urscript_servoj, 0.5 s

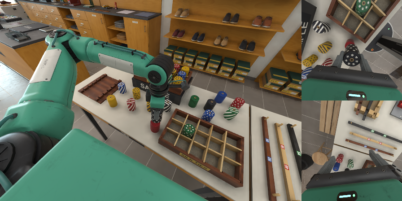R joints 103 47 -91 66 -85 101 -93, 704 -422 262, 0 1 -100, -92 -40 0, 110. L joints 101 42 -93 133 99 -88 19, 399 135 171, 0 0 -100, -95 -32 0, 49. Torso joints 612. Base. Camera 127 34 562, 61 29 -74, 43 -90 0
servoj([1.8061, 0.8142, -1.5964, 1.1550, -1.4760, 1.7662, -1.6318]) # right
rq_move(0) # right
servoj([1.7628, 0.7407, -1.6149, 2.3152, 1.7295, -1.5392, 0.3267]) # left
rq_move(142) # left
set_torso([0.612])
set_base([0.000, 0.000, 0.0000])

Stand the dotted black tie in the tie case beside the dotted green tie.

servoj([1.8042, 0.8158, -1.5966, 1.1577, -1.4762, 1.7637, -1.6308]) # right
servoj([1.7276, 0.5266, -1.5778, 2.2577, 1.7230, -1.5339, -0.2070]) # left
rq_move(163) # left
set_torso([0.614])
set_base([0.000, 0.000, 0.0002])
